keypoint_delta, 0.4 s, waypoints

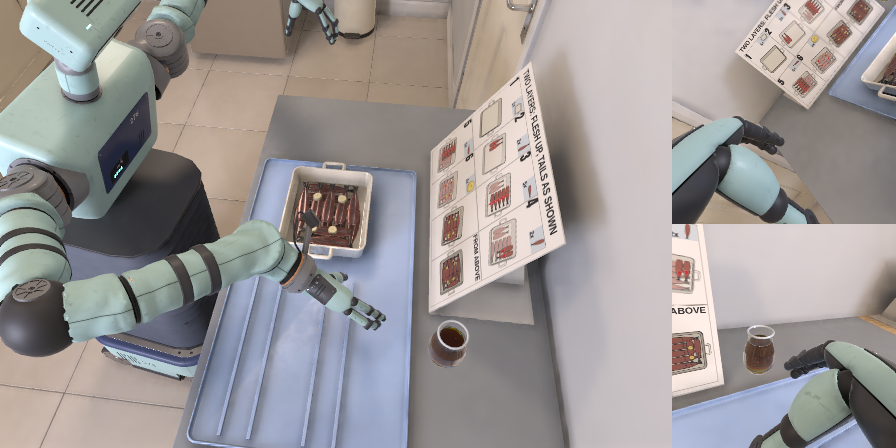R 39 729 376, 52 79 32, 58 -5 -82, 81, tips 13 -11 103, 17 89 104, 4 89 106. L -58 602 942, 0 100 0, -96 0 27, 81, tips 13 10 103, 18 -89 104, 3 -90 105. Base. Camera 827, 0 81 59, 100 0 0

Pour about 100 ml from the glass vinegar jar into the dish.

R532528419556446522537453510t500500500i500500500m500500500 L500500500 B500500500
